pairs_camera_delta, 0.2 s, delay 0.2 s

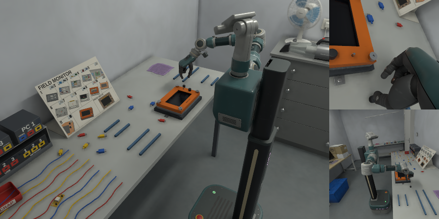R 133 -211 1747, 2 82 57, -95 20 -25, 15, tips 15 26 124, 15 68 126, 6 43 74, -10 41 66, -21 39 59. Base. Camera 1715, -2 -82 -57

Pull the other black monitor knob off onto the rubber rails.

position x=+18 y=+53 z=-72 rotation rx=-0.2 ry=+0.0 rz=-0.1 grip=+1 thumb thumb_x=+0 thumb_y=+0 thumb_z=+0 index index_x=+0 index_y=+0 index_z=+0 middle middle_x=+0 middle_y=+0 middle_z=+0 ring ring_x=+0 ring_y=+0 ring_z=+0 little little_x=+0 little_y=+0 little_z=+0 | base forward=+0 left=+0 turn_left=+0.0
